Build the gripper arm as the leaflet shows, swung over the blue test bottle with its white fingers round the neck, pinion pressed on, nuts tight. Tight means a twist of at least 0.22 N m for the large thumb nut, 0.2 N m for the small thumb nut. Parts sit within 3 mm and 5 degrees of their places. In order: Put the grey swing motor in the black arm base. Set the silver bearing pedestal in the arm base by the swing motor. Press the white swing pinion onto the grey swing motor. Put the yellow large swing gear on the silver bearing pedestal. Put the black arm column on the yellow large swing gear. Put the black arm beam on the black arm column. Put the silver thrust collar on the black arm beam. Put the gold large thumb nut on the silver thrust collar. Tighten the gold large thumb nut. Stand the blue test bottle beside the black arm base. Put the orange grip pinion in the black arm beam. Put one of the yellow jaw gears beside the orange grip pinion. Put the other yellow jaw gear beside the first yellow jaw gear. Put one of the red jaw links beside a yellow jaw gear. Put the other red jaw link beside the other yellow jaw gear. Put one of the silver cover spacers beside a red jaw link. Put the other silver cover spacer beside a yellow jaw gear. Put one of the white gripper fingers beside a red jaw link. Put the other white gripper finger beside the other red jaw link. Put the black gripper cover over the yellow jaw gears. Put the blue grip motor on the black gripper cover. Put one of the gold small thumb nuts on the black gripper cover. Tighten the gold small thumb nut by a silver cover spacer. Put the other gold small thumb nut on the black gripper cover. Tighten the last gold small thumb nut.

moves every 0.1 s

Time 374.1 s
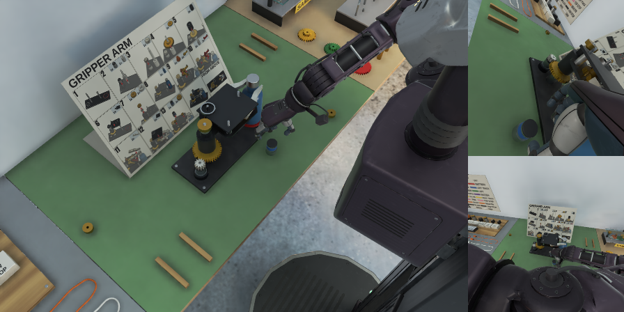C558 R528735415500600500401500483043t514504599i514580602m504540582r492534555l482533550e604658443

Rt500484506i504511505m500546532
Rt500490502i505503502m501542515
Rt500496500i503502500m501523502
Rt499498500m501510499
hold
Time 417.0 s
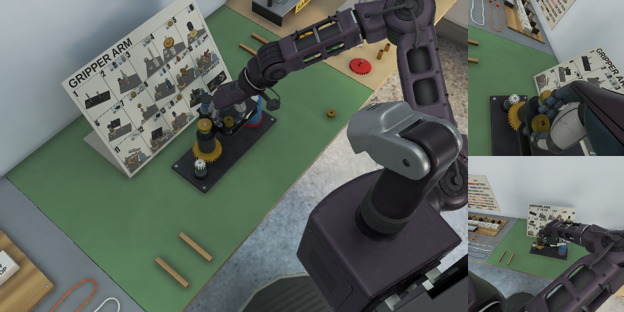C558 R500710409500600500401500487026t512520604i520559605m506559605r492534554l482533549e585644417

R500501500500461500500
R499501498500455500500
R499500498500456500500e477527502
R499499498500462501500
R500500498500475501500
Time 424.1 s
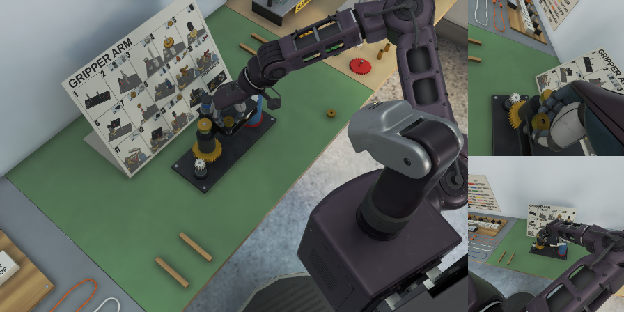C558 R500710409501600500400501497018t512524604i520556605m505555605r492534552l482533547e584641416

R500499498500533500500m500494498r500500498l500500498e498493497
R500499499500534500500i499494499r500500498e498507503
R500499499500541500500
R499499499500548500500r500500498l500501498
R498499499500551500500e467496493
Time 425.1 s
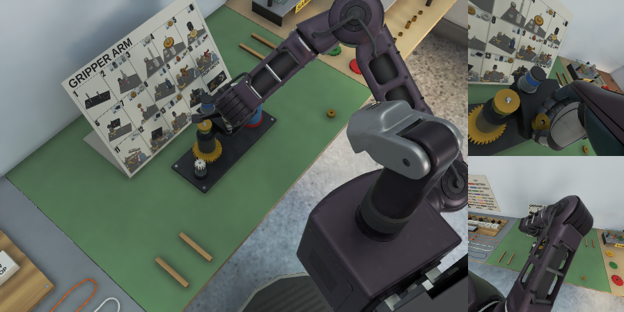C558 R500710409500600500503500600018t511523604i520555605m505554605r492534548l482535543e555630402

R500499499500524499500t503513496r499501499
hold
R500499499500502500500
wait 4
R499498499
R499498500
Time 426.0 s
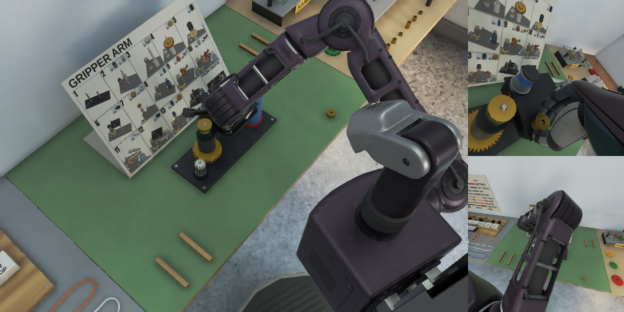C558 R500710409500600500518500598018t512523604i520555605m505554605r491535547l482535543e550628398

hold
hold
R499498499500497500500t502508498i500497499m500497499e501496498
R499498499500492500500t500501500i500499500m500499500
R499498499500483500500t500498500i500502500m500502500
R500498500500474500500t500497500i500503500m500503500
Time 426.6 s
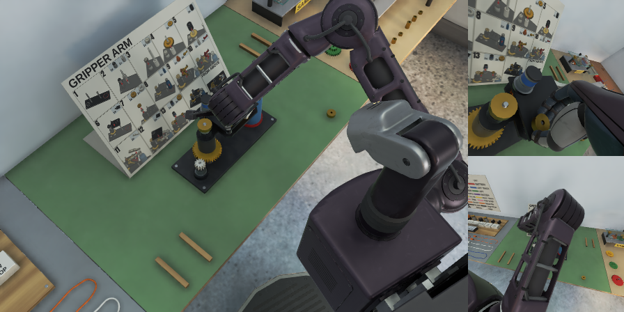C558 R500710409500600500505500600021t512521605i520556605m505556606r491535547l482535543e552627398

R500499499500463500500e532507522
R501500499500455500500e543518532
R501501500500452501500i500501500m500501500r500500501l500500501
R500500500500451501500m500501500l500500503
R500500498500450500500t501500500r500499505l500499503e536505512
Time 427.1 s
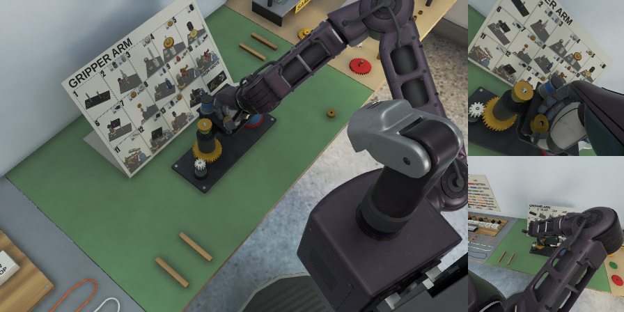C558 R500710409500600500432500573026t512519604i520559605m505558605r491535548l481535544e572632410

R500500498499452500500e531509510
R500500499499458500500l501498503
R500500500499465500500r500500503
R499499499500468501500r500500502l501499502e511512507
R498499499500467501500r500500502e516537516
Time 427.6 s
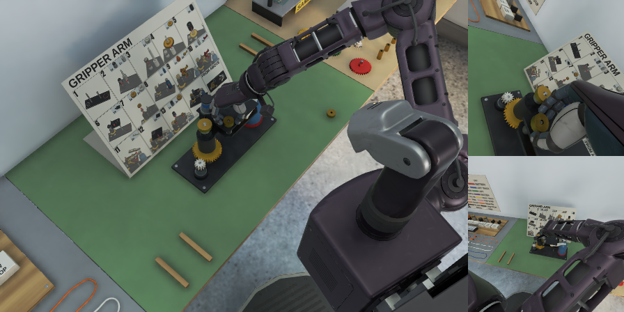C558 R500710409501600500400501508026t512520604i520559605m505559606r491534554l482533548e582636414

R499500500500466501500l500500502e516554519
R501501500500464500500r500500501e508554515
R501501500500460500500
R499500498500455500500
R499500498500457501500e474521500
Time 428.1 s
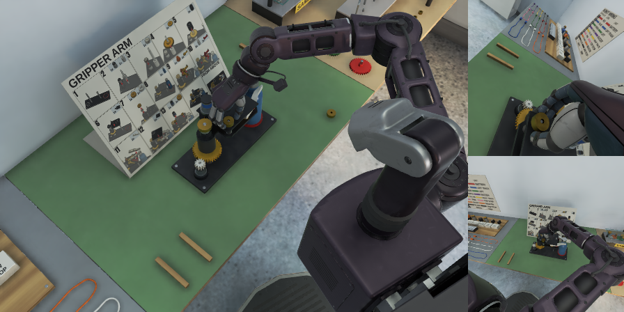C558 R500710409500600500419500441026t513519604i520559605m505559606r491534555l482533550e582660420

R499500498500465501500
R500499498501479500500e483502498
hold
hold
hold
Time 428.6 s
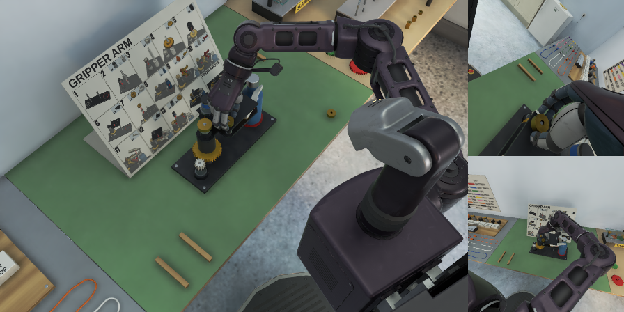C558 R500710409500600500443500418026t513519604i520559605m505559606r491534555l482533550e576662419

R499500499
R499500499
R499500499
R499501499
hold
R499500498
hold
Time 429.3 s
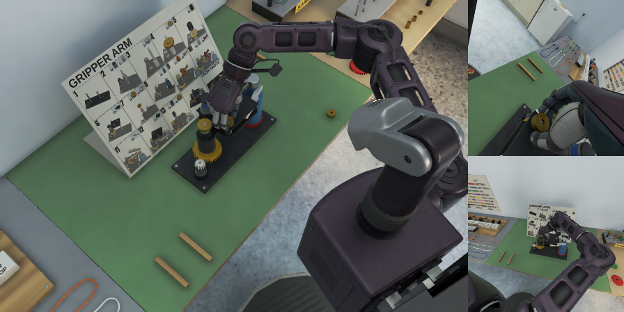C558 R500710409500600500443500418026t513519604i520559605m505559606r491534555l482533550e575662419

hold
R500499499500503500500t500505500i500495500m500495500
R500499499500506500500
R500500499500513500500t500505500i500495500m500494500
R499500498500520500500t500501500i500499500m500499500
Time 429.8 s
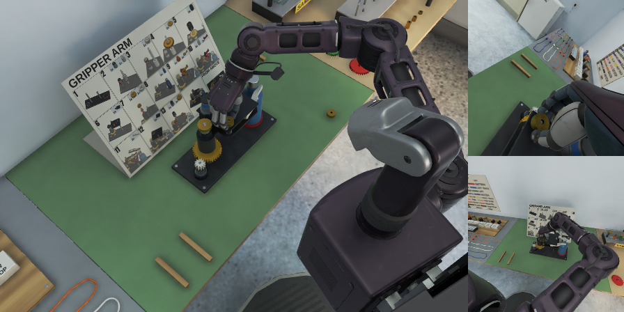C558 R499710409500600500432500427020t512522605i520556606m505555606r491534555l482533550e578662419

R500499499500530500500t501506499i499497499m500497499l500500499
R500500499500539500500t502511497i499495498m500495497r500500498l501500498e522475499
R500499498500540500500t503514496i499493498m500494497
R499499498501538500500i499493498r500500498l501500498e506460493
R499499498500537500500t503514496i499492498m500493498r500500498l501500498
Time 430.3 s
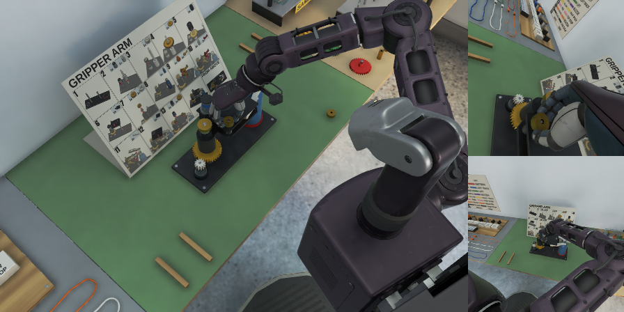C558 R500710409501600501401501486018t512523604i520555605m505554605r492534553l483533548e585648418

R500499497500536500500r500500498e495470491
R500499497500534500500r500500498l500500498e497495498
R499499498500537500500
R499499498500544500500t506514496m500493497r500500498l500500498
R499499498501550500500
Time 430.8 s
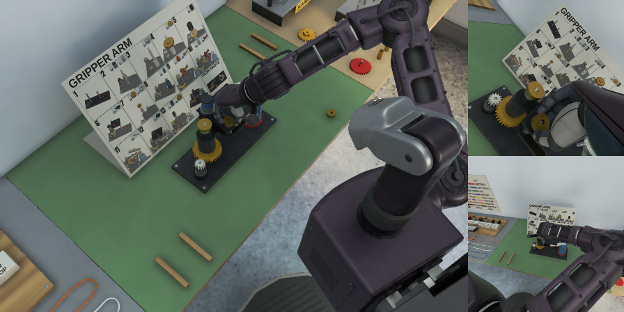C558 R500710409500600499416501555018t511523604i521555605m505554605r492534550l482533545e581643416

R498499498501552500500r500500498l500501498e463495492
R498499497500552500500e453476480
R498499498500552499500e447466469
R498499498501550499500r500501499l500501499e448467463
R498498498501545499500e454474462
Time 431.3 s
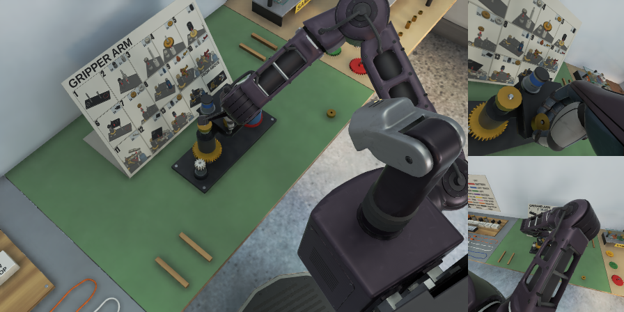C558 R500710409500600500494500600018t511523604i520554605m505554605r492534548l482534543e558631405

R498498498501535499500e467485471
R498499499500519499500
R498499499t506514496r500501499l500501500
hold
hold
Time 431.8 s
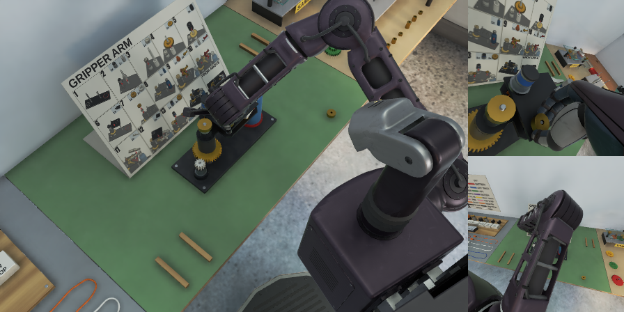C558 R500710409500600500518500598018t512523604i520555605m505554605r492535547l482535543e550628398

R498499499500497500500t504510498i499495499m500496499
R498499499500492500500t501502500i500499500m500499500
R498499499500483500500t500499500i500501500m500502500
R497499499500473500500t499497500i500503500m500504500
R498499498500463500500i500504500e528505519
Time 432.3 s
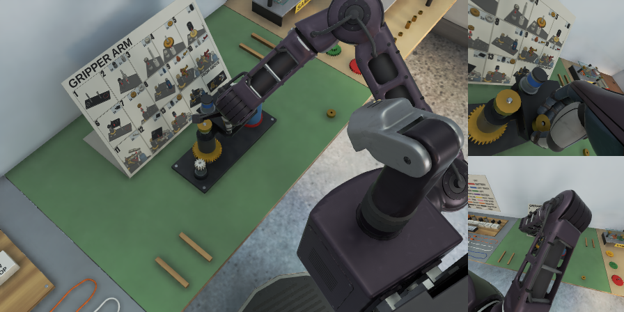C558 R499710409500600500487500599024t512520605i520557605m505557606r492535547l482535543e554627401

R500499499500455500500t500498500i500503500e541516529
R501500500500452500500t500499500m500502500r500499501l500499501
R501500500500451500500r500499503
R500500499500450500500t501500500l501498504e536505512
R500500498500452500500e531509511
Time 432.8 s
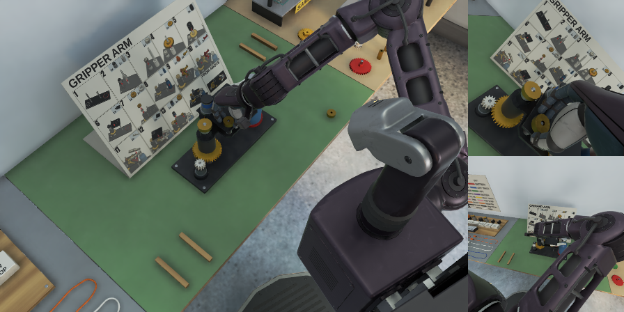C558 R499710409501600500415501552027t512519605i520559605m505559606r492534550l482534545e575633411

R500499499500458500500r500500502l500500503
R500500500500465501500l500500502
R499499500500469501500r500500502l500500502e509507504
R498499499500469501500e514530513
R499500499500468500500r500500502l500500501e516550518
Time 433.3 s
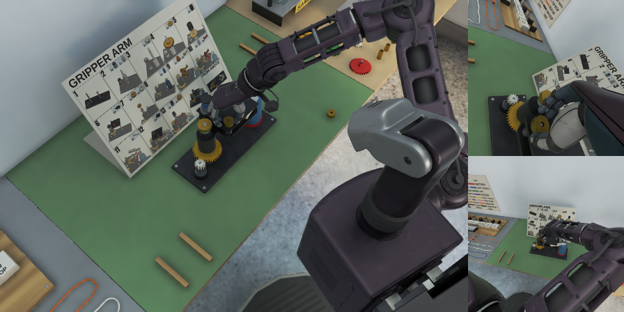C558 R499710409500600501400500491027t512519605i520559605m505559606r492534553l482533549e583639415

R501500500500467500500l500500501e510553515
R500500500500462500500r500500502
R499500499500455500500
R499500498500456500500
R499500498500462500500r500500501l501499501e474513498
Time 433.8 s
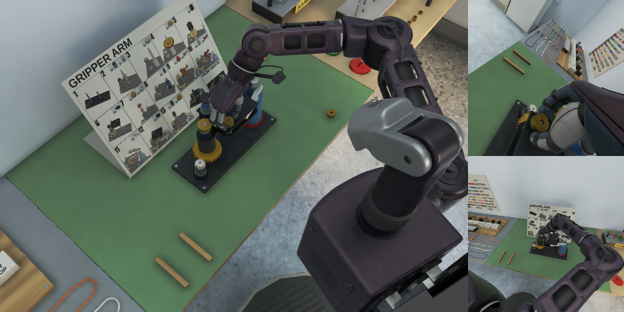C558 R499710409500600500431500427027t512519605i520559605m505559606r492534555l482533549e580661420

R500500498500476500500
hold
R500500499501498500500
hold
hold
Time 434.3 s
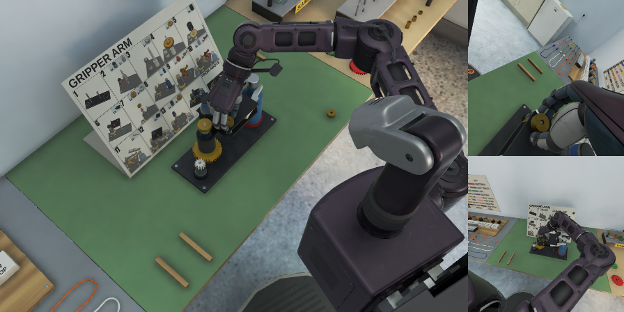C558 R499710409500600500443500418027t512519605i520559605m505559606r492534555l483532550e575662419

R499500499500503500500t500504500i500496500m500496500e502497500
R500500499500507500500t500506500i500495500m500494500e507494500
R500499498500513500500t500506500i499494500
R500499498500520500500t500501500i499499500m500494500
R500499499500531500500t501505499i499497499m500498499
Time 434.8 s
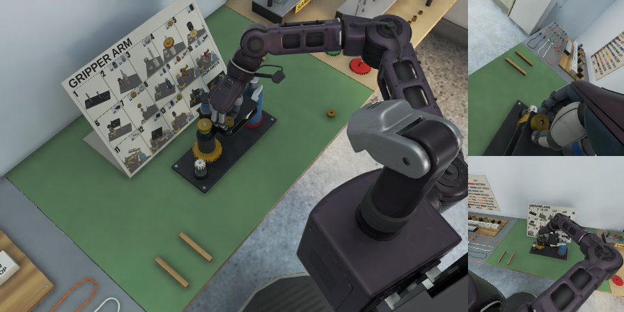C558 R499710409500600500425500434020t511521605i520556606m505554606r492534555l483532550e579660419

R500499499501539500500t502510497i499495498m500496497r500500498l500500498
R500499498500540500500t503515496i499493498m500494497e514465496
R500499498500537500500i499493498r500500497e502455491
R499499498500536500500t504514496i499492498l501500498
R500499497500534500500r500500498e493469489
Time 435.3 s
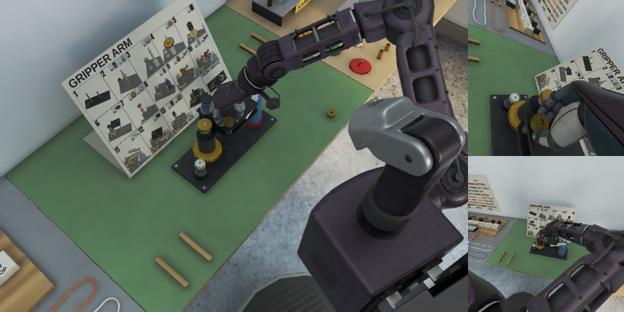C558 R500710409501600500400501498018t511523604i520555605m506553605r492534552l483533548e583641416

R500499497500532500500r500500498l501500498e499495498
R500499497500533500500e498509503
R499499498501540500500t505514496r499500498l500500498
R498499498501548500500
R498499497501551500500t505514496m499494497r500500498l500500498e466494492
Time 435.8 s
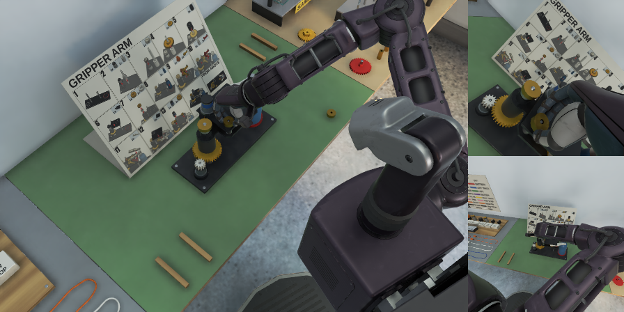C558 R500710409500600499425501566018t511524604i520555605m506554605r492534550l483533545e579641416

R498499497501552500500e456483484
R498499498501553499500e450475475
R498499498501552499500t506514496m500495498r500501499l500501499e449473468
R498498498501547499500e454475465
R497498498501537500500e464481467
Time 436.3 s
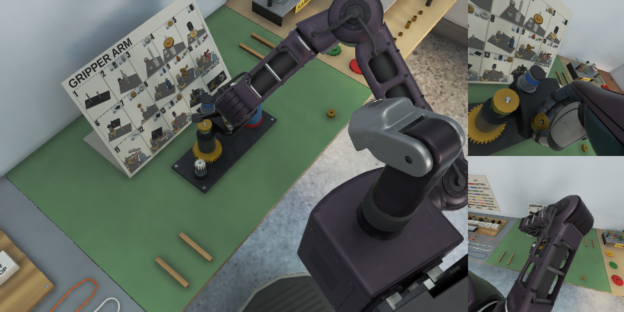C558 R500710409500600499504501600018t511523604i520555605m505553605r492535548l482533544e555630403

R497498499501523500500e477489478
Rr499501499l500501499
hold
hold
R497499499500497500500t505512497i499494498m500495498
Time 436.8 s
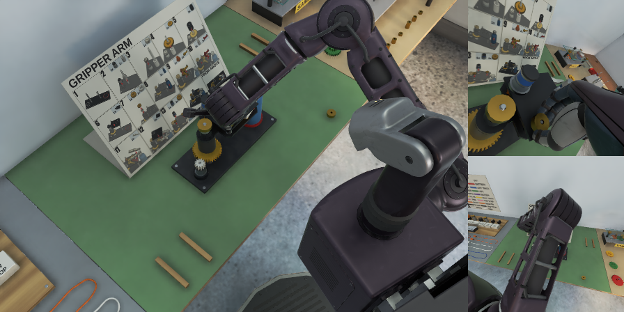C558 R500710409500600500517500598018t511523604i520555605m505554605r491535547l482534543e549627398

R497499499500492500500t502504499i500498499m500498499
R498498499500483500500t500499500i500501500m500501500
R497498499500473500500t500497500i500503500m500503500
R498499499500462500500t500496500i500504500m500504500e532510524
R499500499500455500500i500503500e542517531
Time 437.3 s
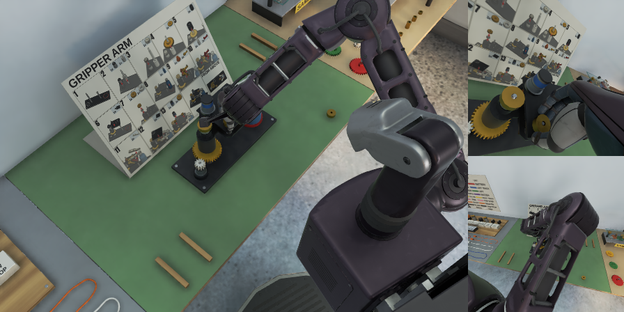C558 R499710409500600500471500596025t511520604i520559605m505558605r491535547l482535543e558628403

R501500500500452500500t500499500
R500499499500451500500m500501500r500500501l500500501
R500500499500451500500t501500500r501497503l500499502
R500500499500452501500r500499505l500498505e532509511
R500500499500458501500t502500500m501500500
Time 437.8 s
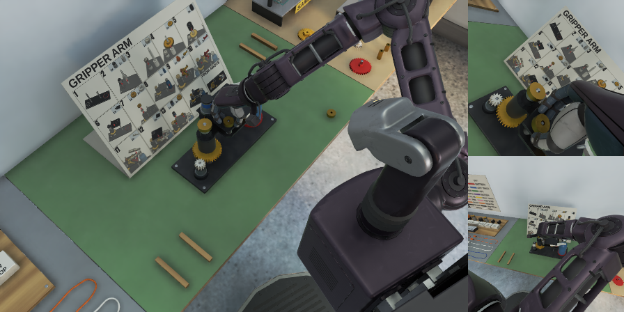C558 R500710409501600500407500538027t511519604i520559605m505559605r492534551l482533546e578633412

R500499499500465500500r500500502e510499501
R498499500500469500500r500500502e510510505
R498499500500469501500l501500501e517534515
R499500500500468501500r500500502e517548518
R501500500500467500500t500501500r500500502l501500501
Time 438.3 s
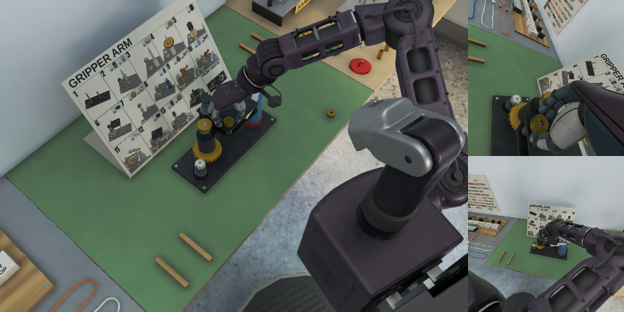C558 R500710409500600500402500480027t513519604i520559605m506559605r492534554l482532548e585645417

R500500499500461500500l500500501
R499500498500455500500l500500501
R499500498500456500500r500500501
R499500498500463501500e476513498
R500500498500476501500
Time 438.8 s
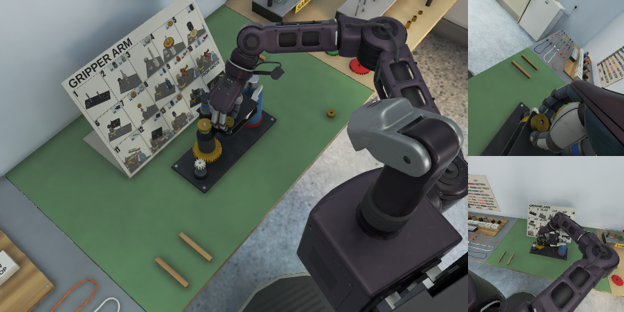C558 R499710409499600499439499420026t513520604i520559605m506559605r492534556l482532550e577661419

R500499499501490500500
hold
hold
R499500499500503500500t500503500i500496500m500497500
R499500498500507500500t500505500i500495500m500495500
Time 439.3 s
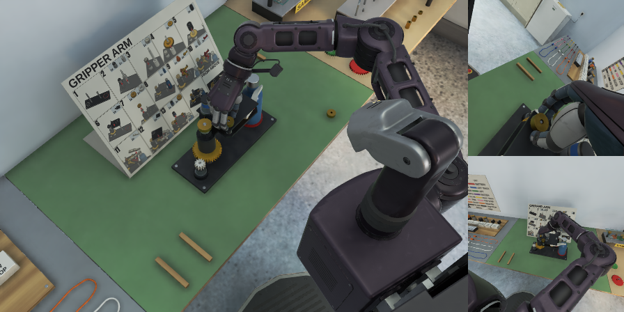C558 R499710409499600500440499420023t513521604i520557605m506557605r492534556l482532550e576661419

R500500498500513500500i500495500m500495500
R500499498500520500500t500499500i500494500m500495500
R500500499501530499500t500502500i499498500m500499500
R500500499501539499500t501508498i499497499m500497499r500500499e520476499
R500499499500540500500t502514497i499495498m499495498r500500497l500501498e514466496
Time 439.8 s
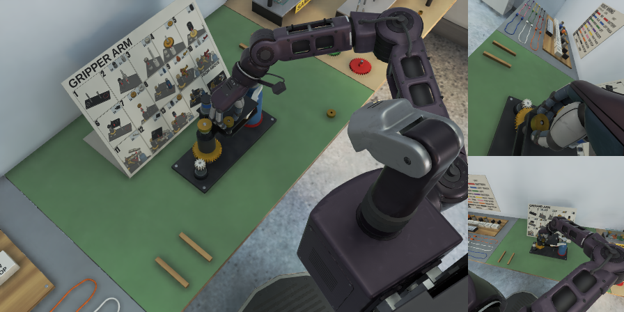C558 R500710409501600501409501459020t512522605i520555606m506554606r492534555l482532550e583655419

R499499499500538501500t502515496i499493498m499494497l501500498e504456491
R499499499500536501500i499493498l501500498
R500499498500534500500t502515496i498492498m500493497r500500498l501500498e494469489
R500500498499533499500r500500498e498495498
R499500499500533500500r500500498l500500498e498509503
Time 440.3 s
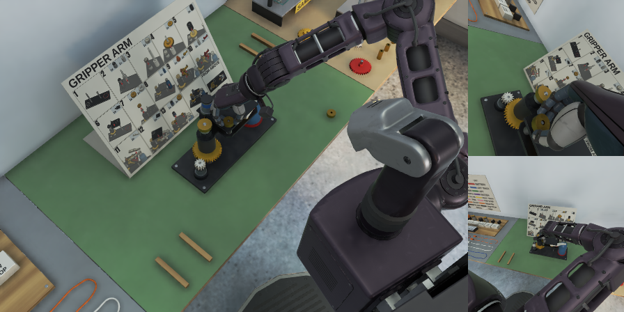C558 R500710409501600500402501521018t511523604i520554606m505554605r492534551l483533546e583639415

R499499499500540500500
R499499499500548500500r500500498l500500498
R499499499501552500500e466495493
R499499499501552500500e457485485
R499499498500552499500r500501498l500501499e452476476
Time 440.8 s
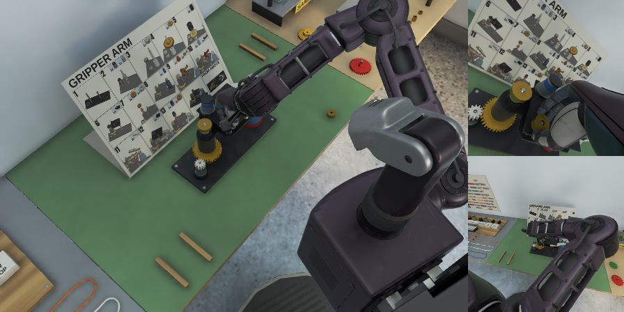C558 R500710409500600499454500589018t511523605i520554606m505554605r492534549l482533544e570638413

R499499499500552499500e450473468
R499499499501547499500e454476465
R499499498501538499500e463482468
R499499498500524499500e477490479
hold
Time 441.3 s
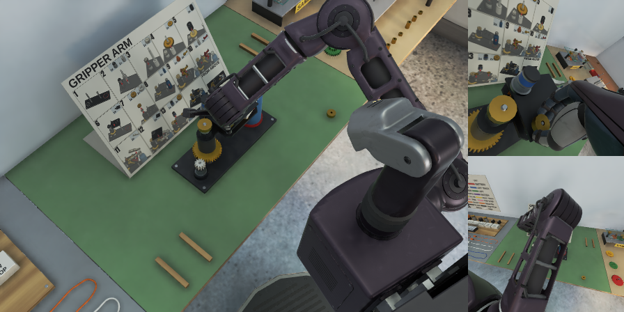C558 R500710409500600500517500598018t511523605i520554606m505554605r492534548l482534543e550627398

Rt505515496r500501499l500501499
hold
Rt504512497i499494498m500494498
R499499499500497500500t501505499i500498499m500498499l500500501
R499499499500493500500t499499500i500501500m500501500r500499501l500499501
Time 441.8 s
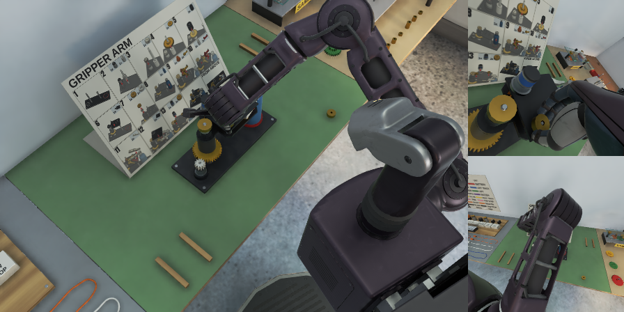C558 R500710409500600500514500599019t512522605i520554605m505554605r492535547l482535543e550627398

R499499499500485500500t499497500i500503500m500503500
R499499499500475500500t499496500i500504500m500504500
R500500499500464500500e529505520
R501500499500456500500t500498500i500503500e541516530
R501500499500452500500t501500500m500501500r500500503l500500502
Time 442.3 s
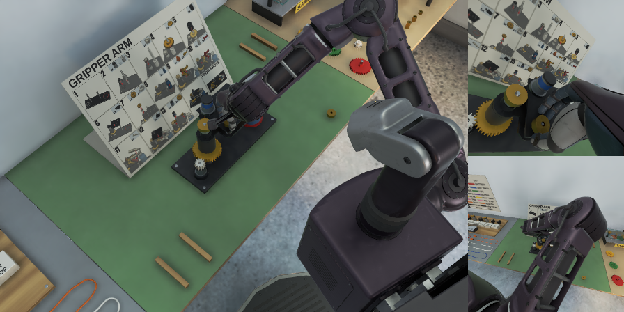C558 R499710409501600500456500590028t511518605i520559606m505559605r492534548l482534544e562629406

R501500499500451500500
R500500498499451500500t502501500r499501504l501499505
R500500498499451500500r500500504e534511512
R500500500500458501500i500499500r500499504
R500500500500466501500
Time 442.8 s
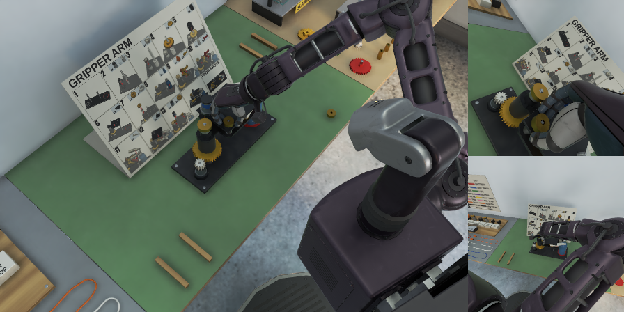C558 R500710409501600501404500527027t513519605i520559606m505559605r492534554l482533549e579634413

R499499499499469500500l500500501e506501502
R498498499500469501500l500500501e511523511
R498499500500469501500e517548519
R500501500500467500500e514557518
R501501500500462500500
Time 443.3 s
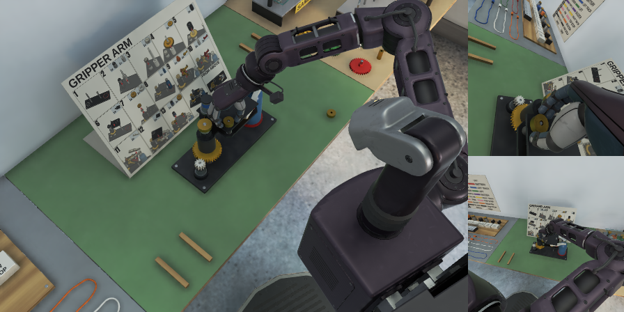C558 R500710409500600500405500469027t513519605i520559606m505559605r492533555l482533550e585649418

R500500499500456500500
R499500498500456500500
R499500498500461501500e476513498
R499500498500473501500
R500499499501488500500
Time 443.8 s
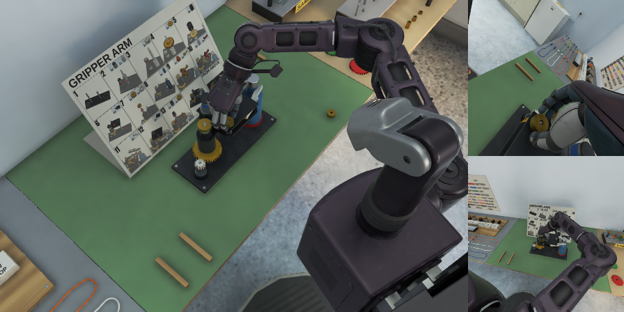C558 R499710409499600499442499418027t513519605i520559606m505559605r492533555l482533550e576661419

hold
hold
Rt500502500i500498500m500499500
R499500498500503500500t500506500i500494500m500495500
R499500498500507500500
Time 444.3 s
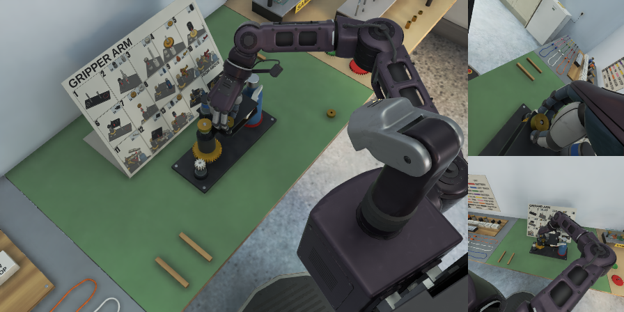C558 R499710409500600500440499420022t513522605i520556606m505556605r492533555l482533550e576661419

R500499499500513500500t500506500i500494500m500495500
R500499499500520500500t500500499i500499500m500495500e515489501
R499500499501530500500t501505499i499496499m500498499
R499500499501539500500t502510497i499493498m500496498r500501499l500500499
R500499499500540500500t502516496i498491497m500495497r500500497l500500498e515468496
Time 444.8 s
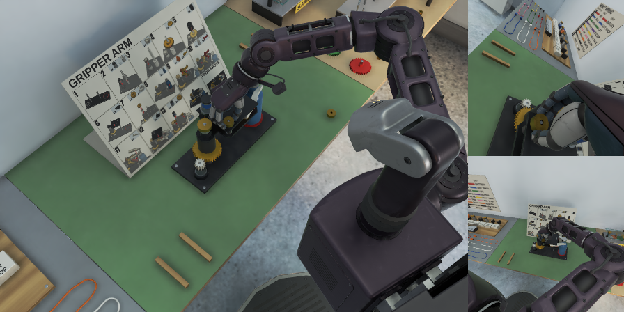C558 R499710409500600501409500459019t512522605i521555606m505554605r492534554l482533549e584654419

R500499499500537500500t502516495m500494497l501500498e502456490
R499499499500536500500t502515496i498491497r500500498l501500498
R500499498500534500500r500500498l501501498e489460485
R500499497499532500500r500500498l500500498e494486494
R500499498499532500500e500510504
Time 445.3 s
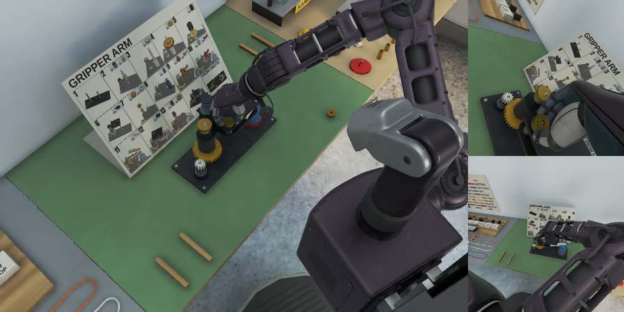C558 R500710409501600500402501520018t510523604i520554606m506554605r492534551l483533546e582636414

R499499499500539500500t505515496r500500498l500500498
R499499499501547500500
R499499498501552500500
R498499498500553500500r500501498l500501499e460491488
R498499498500553500500e452479477
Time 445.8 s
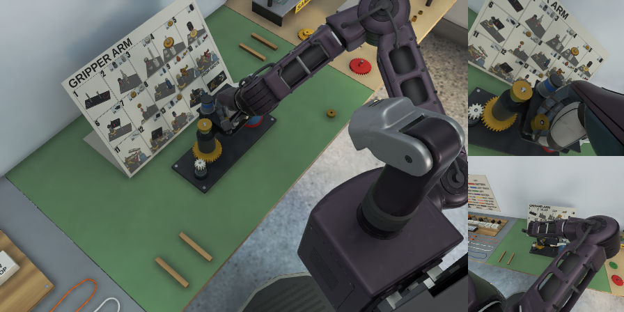C558 R500710409500600499452501588018t512523605i520554606m506554605r492534548l482534544e570638413

R498499498501552499500e448472467
R499499498501547499500e454477466
R499499498500540499500t505515496r499501499l500501499e463483469
R499499499500526499500
R498498499500511499500e489497490
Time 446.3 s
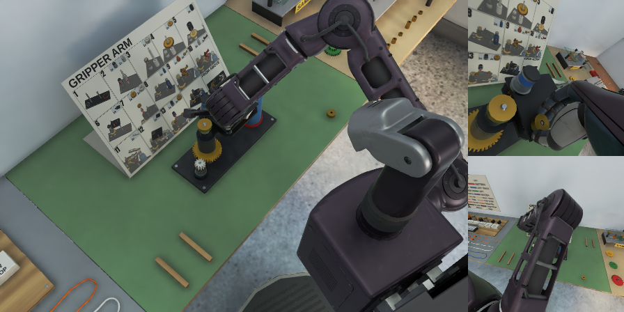C558 R500710409500600500517500599018t512523605i520554605m505554605r491535547l482535543e550628398

hold
hold
R498499499500497500500t505513496i499493498m499495498r500501500
R498499499500492500500t502506499i500497499m500498499
R499499499500483500500t500499500i500501500m500501500r500499500
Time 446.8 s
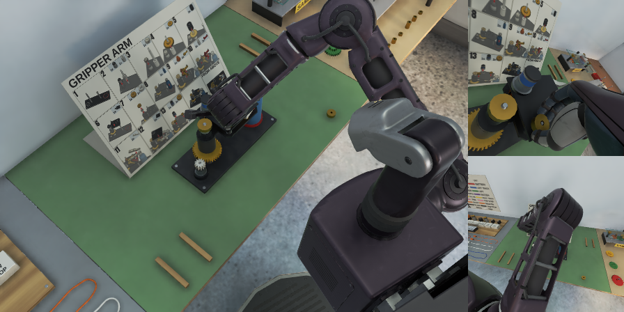C558 R500710409500600500509500600019t512522605i520554605m505554605r491536547l482535543e550627398

R499499499499474500500t500497500i500503500m501503500r500499500
R499499498499464500500t500496500i500505500m500504500e531507522
R500500498500455500500e541517531
R501500499500452500500m500502500
R500500500500451500500t500500499r500500501l500499502
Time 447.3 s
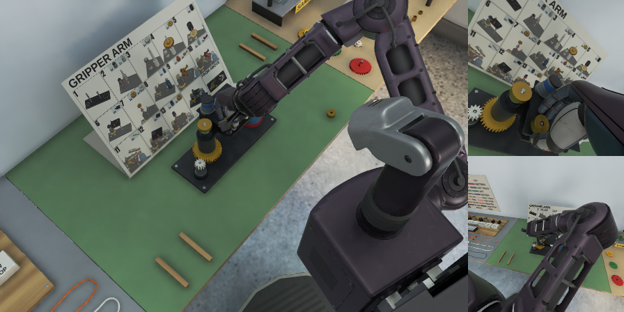C558 R500710409501600500439500579028t512518605i520559605m505559605r492535547l482535543e567630408

R500500499500451500500t500501500r500499505l500499503
R500500498499452500500l501498503e533511512
R500500499499459500500t501501500l501499504
R499500500499466501500r500500502l500500503
R498499499500470501500r500500502e507503502
